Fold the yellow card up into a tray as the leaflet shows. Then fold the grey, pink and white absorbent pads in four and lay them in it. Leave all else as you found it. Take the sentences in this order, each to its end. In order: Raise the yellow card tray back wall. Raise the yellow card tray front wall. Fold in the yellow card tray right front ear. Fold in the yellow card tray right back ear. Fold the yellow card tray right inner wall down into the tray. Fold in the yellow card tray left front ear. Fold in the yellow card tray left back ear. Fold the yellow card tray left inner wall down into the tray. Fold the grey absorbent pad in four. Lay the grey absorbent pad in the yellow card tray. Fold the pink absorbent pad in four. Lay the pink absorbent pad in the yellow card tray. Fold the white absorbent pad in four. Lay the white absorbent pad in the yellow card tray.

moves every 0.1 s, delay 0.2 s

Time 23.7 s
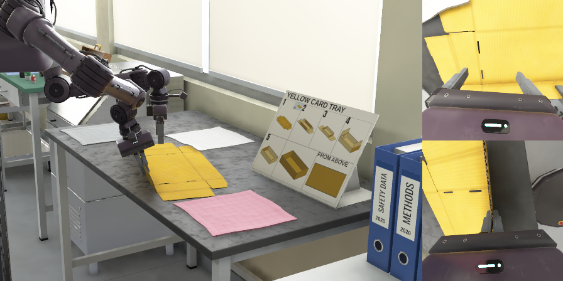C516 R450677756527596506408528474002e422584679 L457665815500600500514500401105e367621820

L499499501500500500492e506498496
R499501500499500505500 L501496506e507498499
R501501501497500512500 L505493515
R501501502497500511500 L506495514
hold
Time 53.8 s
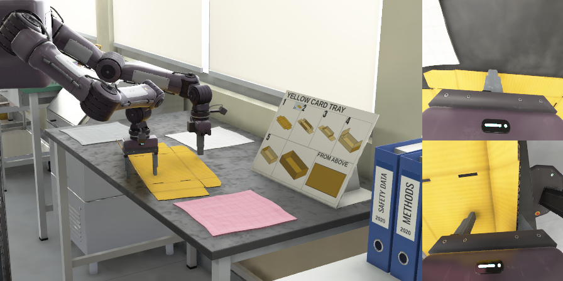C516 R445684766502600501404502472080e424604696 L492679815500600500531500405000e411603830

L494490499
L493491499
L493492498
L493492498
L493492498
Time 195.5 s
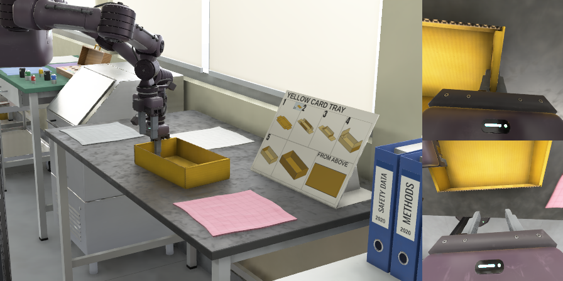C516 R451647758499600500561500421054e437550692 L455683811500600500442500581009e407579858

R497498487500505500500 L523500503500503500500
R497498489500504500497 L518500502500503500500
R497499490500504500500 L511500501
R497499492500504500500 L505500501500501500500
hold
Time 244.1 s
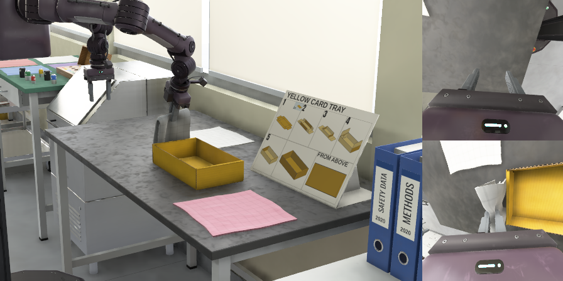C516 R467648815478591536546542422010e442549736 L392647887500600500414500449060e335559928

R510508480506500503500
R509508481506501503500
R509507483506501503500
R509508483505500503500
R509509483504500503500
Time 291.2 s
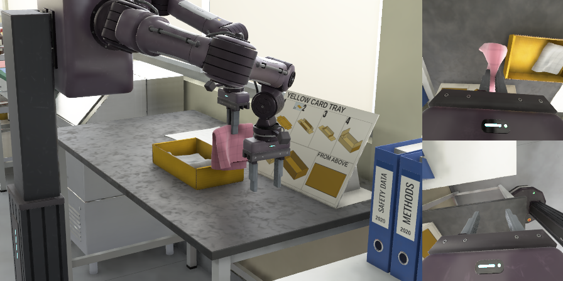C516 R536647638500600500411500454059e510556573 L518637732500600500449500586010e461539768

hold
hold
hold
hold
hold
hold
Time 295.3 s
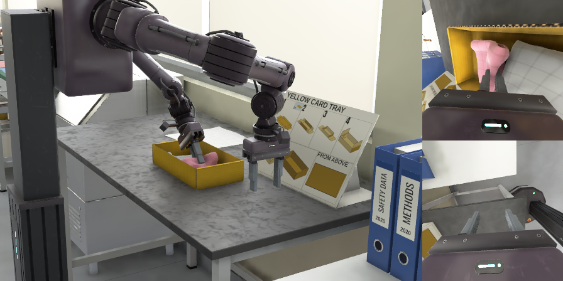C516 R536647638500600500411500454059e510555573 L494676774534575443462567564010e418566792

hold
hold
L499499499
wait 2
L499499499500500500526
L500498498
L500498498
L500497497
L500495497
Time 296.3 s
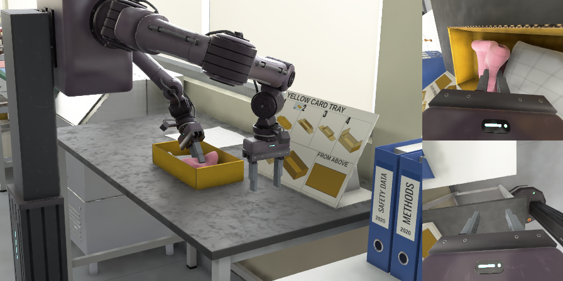C516 R536647638500600500411500454059e510555573 L494675773534574442462567564025e419566792

L500494498
L498491502
L496487506
L493484510
L491482512
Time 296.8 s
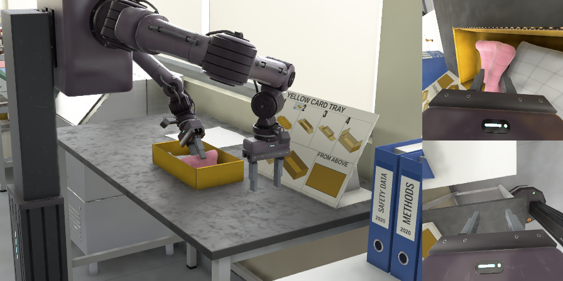C516 R536647638500600500411500454059e510555573 L494672773534574442462567564036e417564792

L492478512
L493476510501500500503
L493480510503500501500
L493484510506500503507
L491483512508500505500
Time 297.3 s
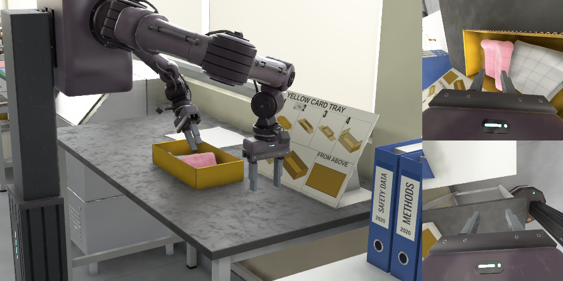C516 R536647638500600500411500454059e510555573 L490661779534575444462566565036e411557795

L490481514509500506504
L490480515510500506500
L491481514510501506503
L492484512508501505500
L494488509506500504500e503488500
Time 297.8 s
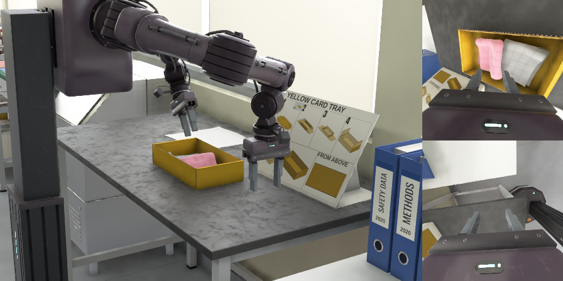C516 R536647638500600500411500454059e510555573 L485651787526587457456550574050e406549797

L496494504e504493501
L499497501501500501500
hold
hold
L504502491502500501490
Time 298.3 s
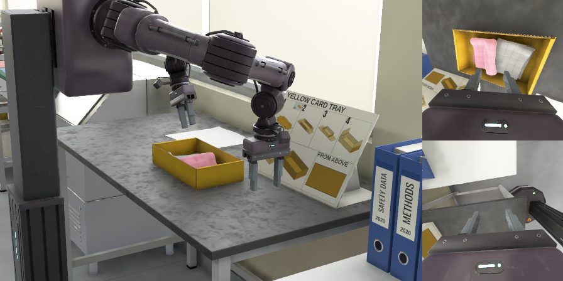C516 R536647638500600500411500454059e510555573 L483647791521591464454542578050e405544797

L509504483504500502477
L513507479505500503500
L514509477506500503466
L514511476506500503500
L513512478506500503469
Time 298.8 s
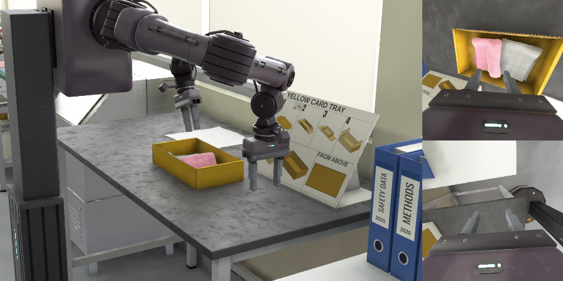C516 R536647638500600500411500454059e510555573 L488650784518593469452535580050e410545797

L511513480506500503500
L510514482505500503500
L508518486505500503500
L507520489505500502500
L505524490505500502500e527510489
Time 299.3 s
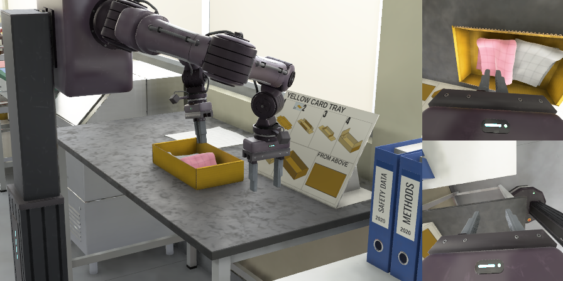C516 R536647638500600500411500454059e510555573 L495658772512597479450524584012e423548794

L504526491505500502500
L504524493504500502500
L503521494
L502518495501500500500
L500516497
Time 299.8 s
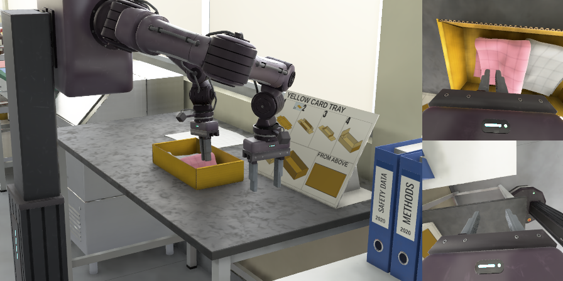C516 R536647638500600500411500454059e510555573 L499671768507599488449514585012e436554788

L500512497
L501508497
L501504497
L501502496
L502501495
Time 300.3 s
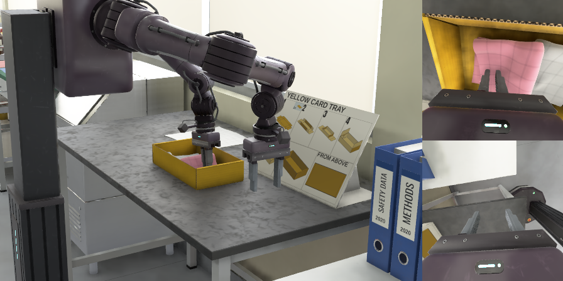C516 R536647638500600500411500454059e510555573 L500679766507599488449514585012e440559785

R499499500 L502500494
L502500494
L502500493
L503500493
L503500492
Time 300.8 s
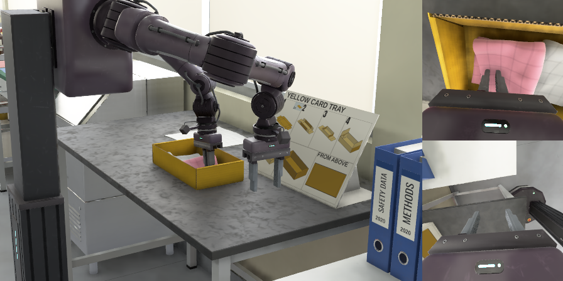C516 R536647638500600500411500454059e510555573 L501679763507599488449514585012e441560784

L502500493
L502500495
hold
hold
hold
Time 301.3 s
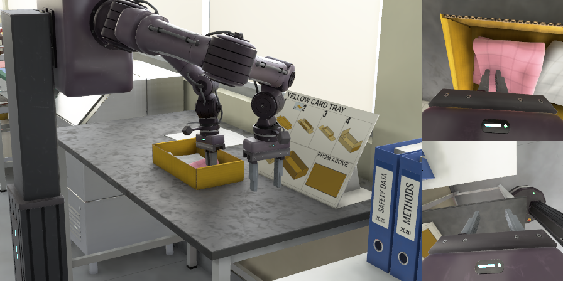C516 R536647638500600500411500454059e510555573 L503679760507599488449514585012e443561782

L499496500
L499492499
L499488500
L499484501500500500503
L498479500500497500500
R498499501 L498475500500494501508
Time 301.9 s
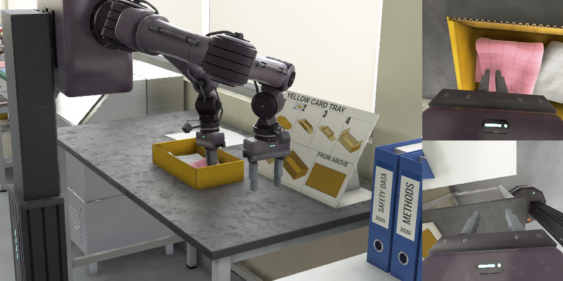C516 R536647638500600500411500454059e510555573 L503676759507599488450514585012e443559783

R498499505 L498471501500491501500
R498500509 L499468500500488501507
R498500512 L498472500500488502500e498486503
R497500513 L499477500500490501503
R497500515 L499486498501490501500
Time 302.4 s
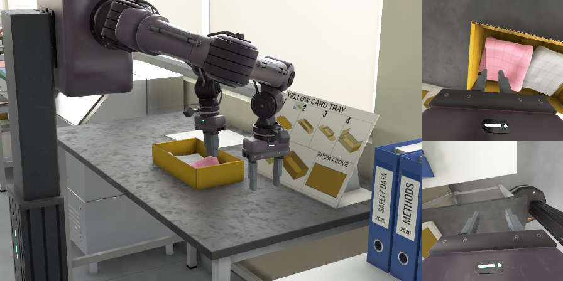C516 R536647640500600500411500454059e511556575 L503662759508599489438513577025e438552787

R497500516e511501516 L499494495501489502500
R497500517e512498517 L499498493500488501500
R497501518e512498518 L499498494500487501505
R496501519e512498519 L499498494500487501500
R496500520e512497520 L500498493500487501504
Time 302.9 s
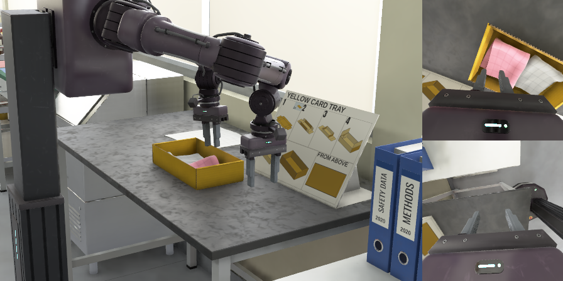C516 R535647649500600500411500454059e516557581 L503655758507599492423511562028e438549788

R496500520e511498520 L499498493501486502500
R496501521e511498522 L499497492501486502503
R496501521 L499497492500486501500
R497500521 L499497492500486501503
R496501521e509498524 L499497493501485502500
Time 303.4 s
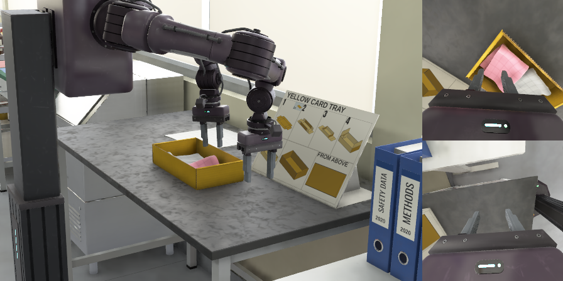C516 R534648660500600500411500454059e521555591 L503654754506600494409508540040e440551787

R496501521e509495525 L499497492501485502503
R497500521e507498524 L499498492500485501500
R496500521 L499498492500485501503
R496501520 L499497492501485501500
R497501519 L499497493501486501503
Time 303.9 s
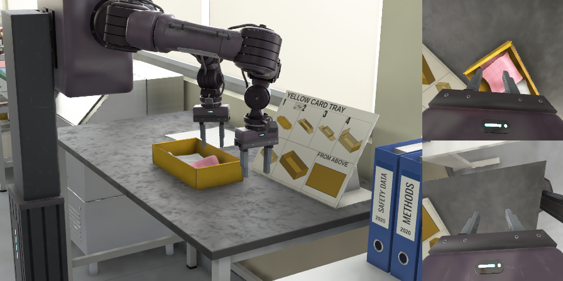C516 R532649672500600500411500454059e526555603 L504653750505600497401505512046e442552785

R497500519 L500497492500486502500
R496500518 L499498492500486502503
R497501517 L499498492500486501500
R497500516 L499497493501486501503
R497500515 L499497493501487501500
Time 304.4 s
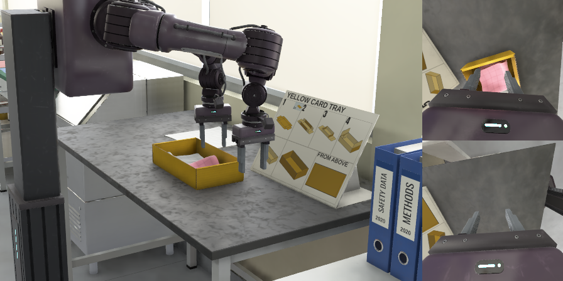C516 R531650683500600500411500454059e527556614 L504652745503600499401502483055e444554783

R497500513 L499497493500488501500
R497500511e501497515 L499498493500488501500
R498500509e501495513 L499498494501489501500
R498499506e500498509 L499498496500493501500
Re500499505 L500499498500498501503
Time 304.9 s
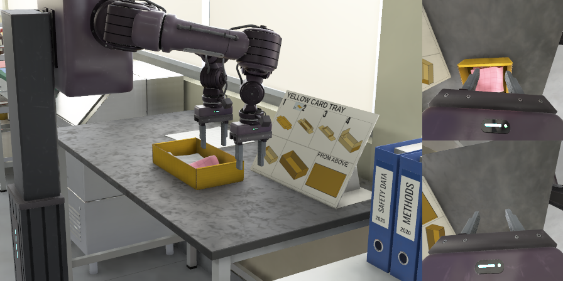C516 R530651691500600500411500454059e528557622 L504651742501600500409501459058e447556781

L499499500500500500500
L499499500
hold
hold
hold
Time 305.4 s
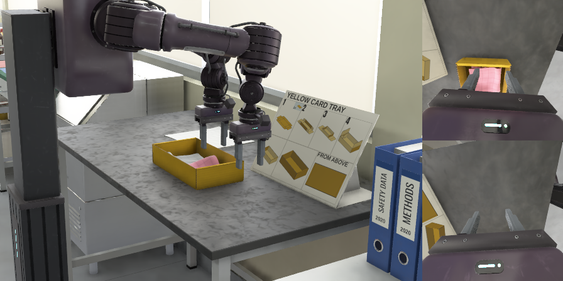C516 R529650693500600500411500454059e528556624 L504650741500600500412500453061e447556781

hold
hold
R500500498
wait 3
B500502500
B502506500
B504512501
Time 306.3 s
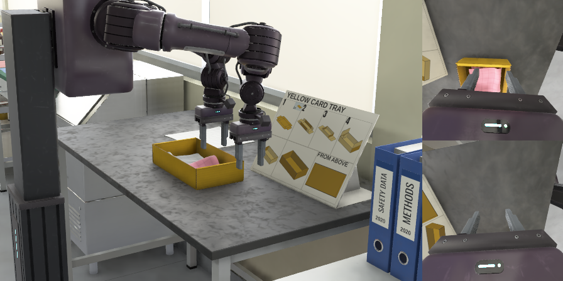C516 R530651693500600500411500454059e528556623 L504650741500600500411500453061e447556780

B506520502
B508527502
B510532502
B512537503
B513543503
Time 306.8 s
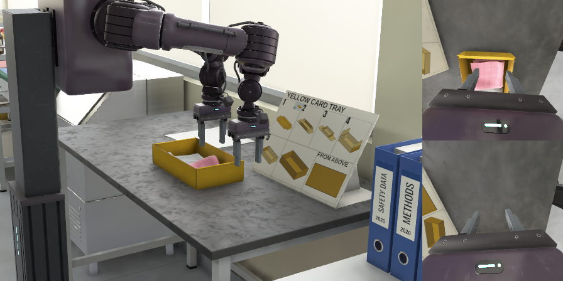C516 R528651701500600501412500453059e526556633 L502650749500600500412500453061e445556789

B514548503
B515552503
B517555504
B518559504
B519561504
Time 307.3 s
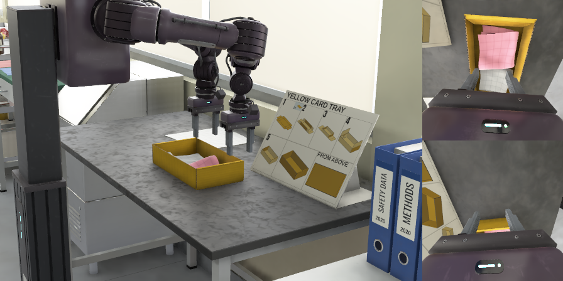C516 R523651728500600500412500452059e522556660 L497650776500600500412500452061e439556815

B519563504
B519564505
B519565505
B520564504
B520563504
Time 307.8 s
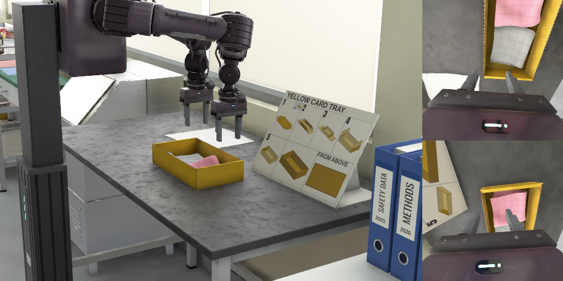C516 R515651766500600500413500451059e515556697 L488650813500600500413500451061e430556851

B519562504
B518560504
B517556504
B516553504
B514549503
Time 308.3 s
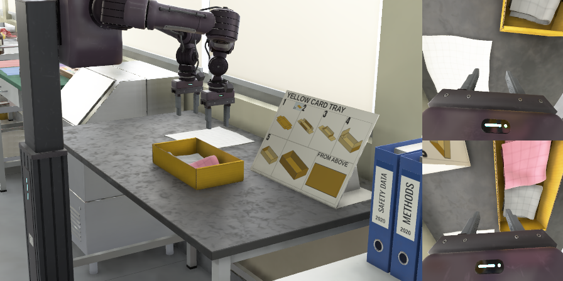C516 R507651804500600500414500449059e508556735 L479651851500600500414500449061e420556888

B513544503
B512539503
B510534502
B508528502
B507521502
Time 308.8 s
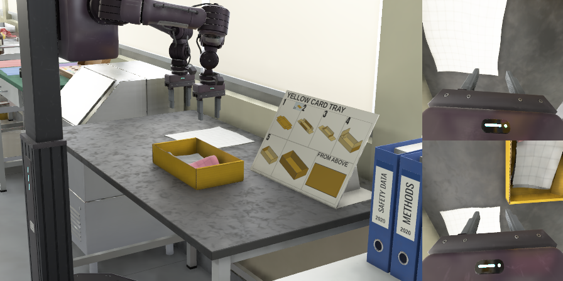C516 R499651833500600500414500448059e502556763 L471650879500600500415500448061e412556915

B505515501
B503508500
hold
hold
hold
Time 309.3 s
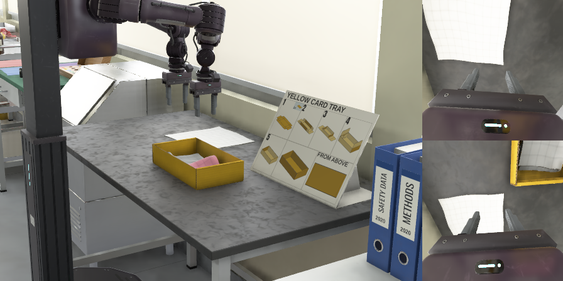C516 R497651844500600500415500448059e499556775 L468651891500600500415500448061e409556926

hold
hold
R506506505 L506506505
R514512509 L513513509
R518517512 L517518511
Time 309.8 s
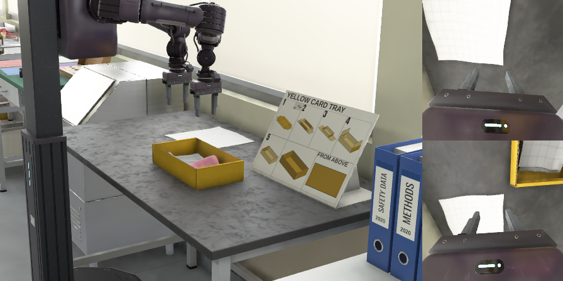C516 R497651844500600500415500448059e500556775 L468650890500600500415500448061e409556926

R520520513 L518520511
R519522512 L518522511
R518523512 L517523512
R515523510500499500500 L515523510
R513523508 L512523508
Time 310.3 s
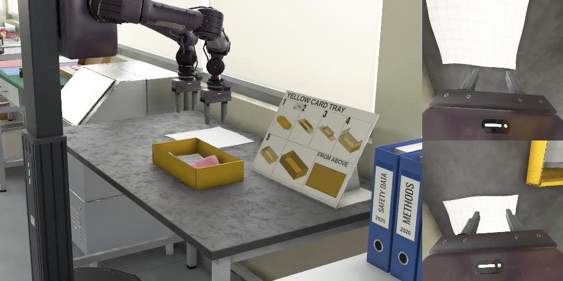C516 R507661850500600500415500448059e497560784 L478661896500600500415499448061e415561920

R510523507 L509524506
R507524504 L507524504
R505522502 L505523503
R503519502 L502520502
R500515500 L501514500500499499500
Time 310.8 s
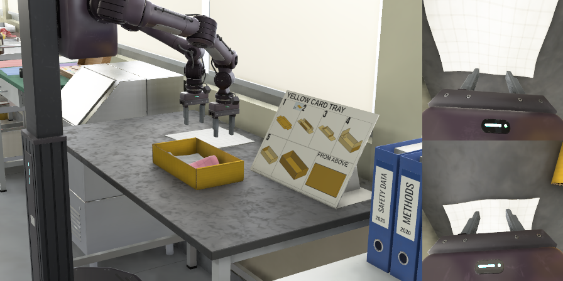C516 R514675855499600500415499447059e492568795 L485675901500600500415500448061e421568911

R499510499 L499510499
R499506499 L499506500
R499503499 L498504499
L498502499500500500497
R498501499 L498501499500500500496
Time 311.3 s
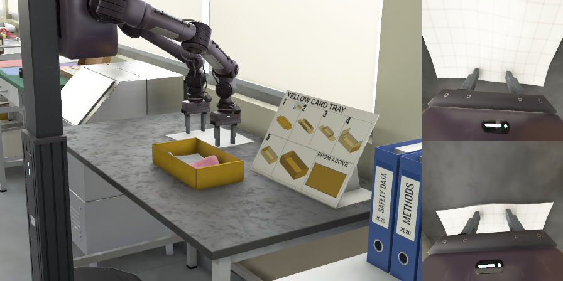C516 R515683856499600500415499447059e488573799 L486683902500600500415500447061e423573906

L498501499500500500509
hold
hold
hold
hold
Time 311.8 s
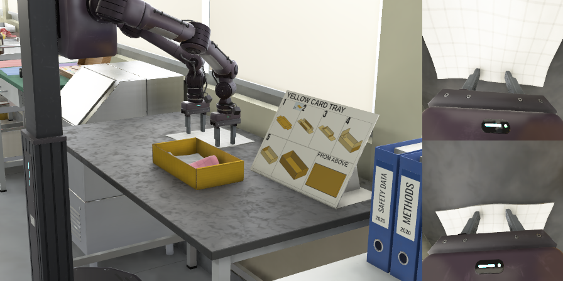C516 R515683856500600500415500447059e487573800 L486683902501600500415500447059e423573906

hold
R499501499500500500491 L498501500500500501490
L498501500500500501490
L498501500500500500490
hold
hold
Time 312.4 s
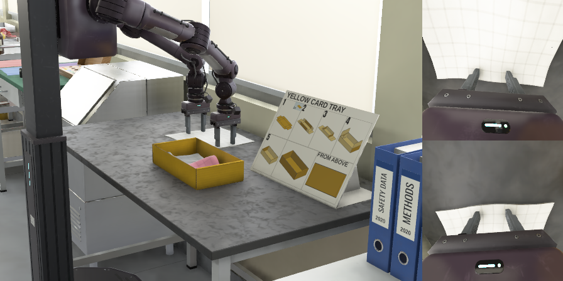C516 R515683856500600500415500447051e487573800 L486683902500600500415500447060e423573905

hold
R498501498500500500492 L497501499500500500492
hold
hold
hold
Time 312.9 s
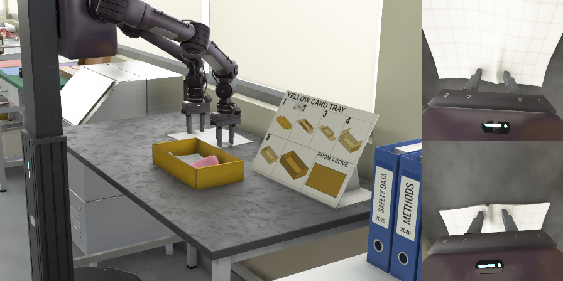C516 R515683856500600500415500447042e487573800 L486683902501600500415500447050e423573906

hold
hold
R498501499500500500490 L498501500500500501490
R498501498500500500490 L498501500500500501490
R498501498500500500490
hold
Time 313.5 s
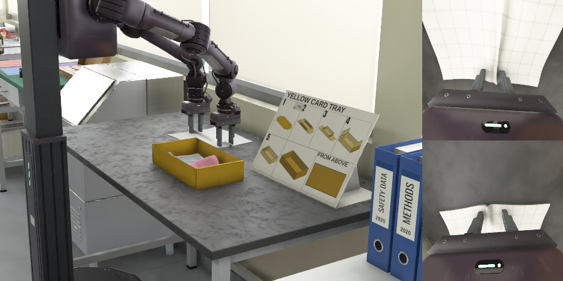C516 R515683856500600500415500447042e487573800 L486683902500600499415500447032e423573906

hold
hold
L497501499500500500503
hold
R498501499500500500492 L498501499500500500490
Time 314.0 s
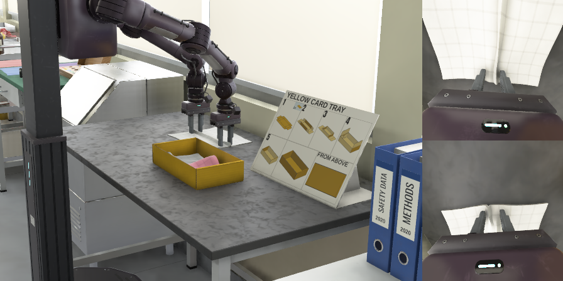C516 R515683856500600500415500447032e487573800 L486683902500600500415500447035e423573905

hold
hold
hold
hold
hold
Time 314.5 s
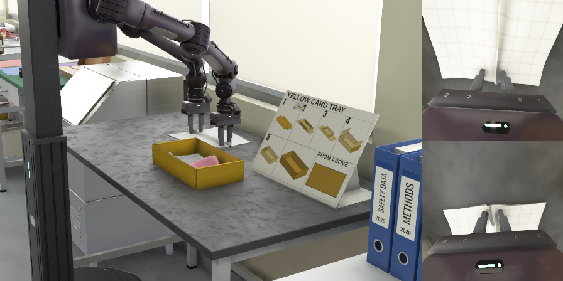C516 R515683856500600500415500447025e487573800 L486683902500600500415500447030e423573906

R498501498500500500490 L497501500500500500490
R498501498500500500490 L497501500500500500490
R498501499500500500490
hold
hold
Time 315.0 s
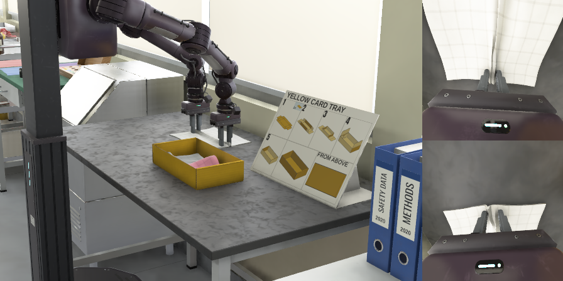C516 R515683856500600500415500447025e487573799 L486683902501600499415500447016e423573906

hold
R499501498500500500494 L498502500501500500493
hold
hold
hold
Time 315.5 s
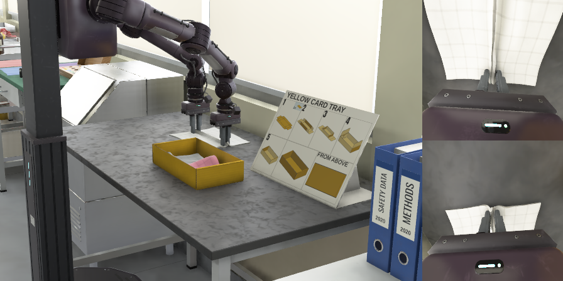C516 R515683856500600500415500447009e487573800 L486683902501600500415501447015e423573906

hold
hold
R498502498500500500495 L497501500500500501495
R498502498500500500495 L497501500500500501495
R498501498500501500495
hold
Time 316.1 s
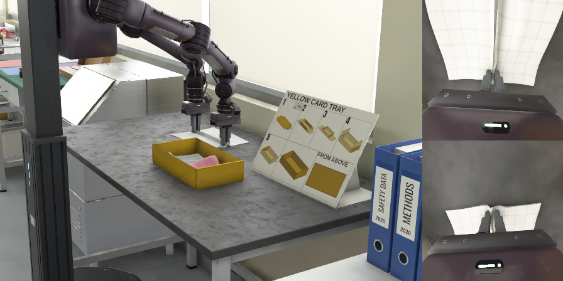C516 R515683856500600500415500447009e487573799 L486683902500600500415500447007e423573906

R499502498
L497502499500500500500
hold
hold
hold
hold
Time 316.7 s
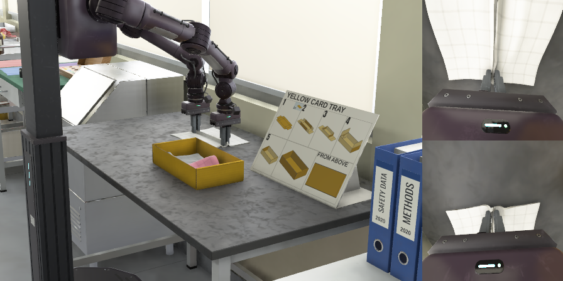C516 R515683856500600500415500448007e487573799 L486683902500600500415500447007e423573906

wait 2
R498496498 L497496500
R498490498 L497490500
R498484498 L498484499
R497480497 L497480499
R496478497e507486496 L497478499e500486507
R496477497 L496478499
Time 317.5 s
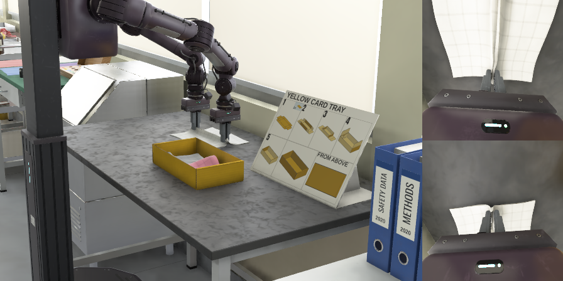C516 R515678856500600500415500448007e490571797 L486678902500600500415500447007e422571908

R496477497 L497476498
R495476496 L496476498
R494474496 L494474497
R493473495 L492472496
R492473495 L491473495
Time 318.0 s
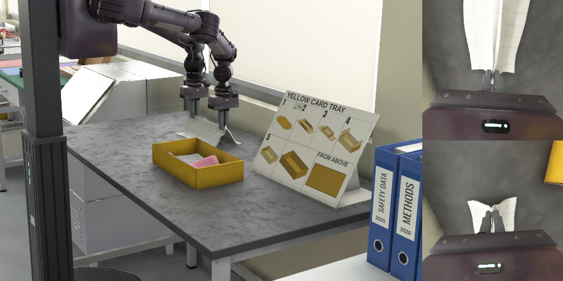C516 R513665854500600501415500448007e495563791 L484666901500600500415500447007e420564915

R490475494 L490475494
R489479493 L489480494
R488484492 L487484493
R485488490 L485488491
R480491488499500501500 L481491489500500501500e494494506
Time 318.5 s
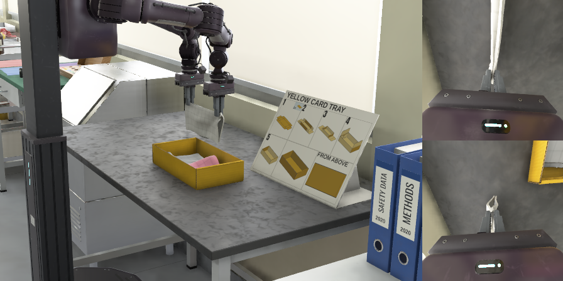C516 R508652851500600500415500448007e498557783 L480653898500600500415500447007e415557921

R475493485e502494491 L475493485499501501500e494489507
R470494482499500502500e503488491 L470494483499501502500e492490507
R467495480499500502500e502491490 L468495482499500502500e492493507
R465496480498500502500e502493491 L466496481499500502500e492491506
R466497481498501502500e501492494 L467497481499501502500e494492505
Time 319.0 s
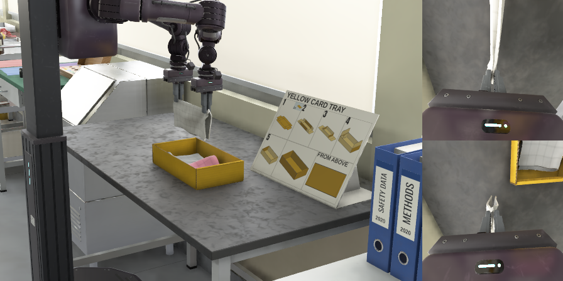C516 R495648844498600499415498448007e500553776 L467648890498600499415498448007e410553926

R468498482499501502500e501494493 L468498483499501502500
R469499484499500502500 L469499485499500502500
R469500485498500503500 L470500486499500502500
R469500486 L469500486499500502500
R468500487499500502500e500499502 L468500487498500503500
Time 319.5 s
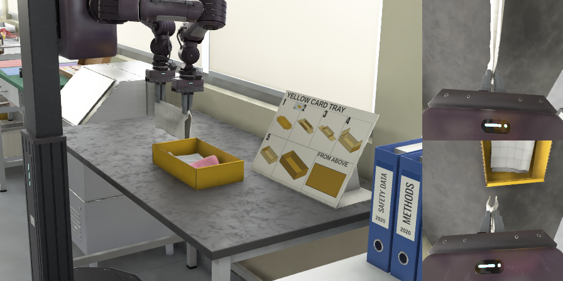C516 R477647834495600497414494449007e500550771 L449647881496600497414495449007e404551930

R467500487498500503500e500495507 L467501487498500503500
R467501487e500498507 L467501487499500502500e494497503
R466501487498500502500e499504506 L467501488499500502500e498492502
R467501488498500503500e499507507 L468501489499500503500e496495503
R469502489e499507508 L468501489498501503500
